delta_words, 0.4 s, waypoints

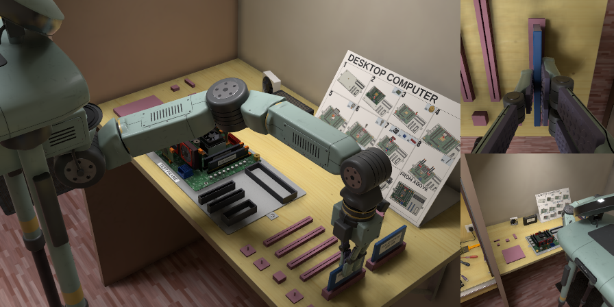R 246 840 750, 0 100 0, 59 -1 -81, 6. Base. Camera 1761, 0 60 80, 100 0 0

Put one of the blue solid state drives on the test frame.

R left 2 up 16 away 3 tipaway 0 close 6 B500500500
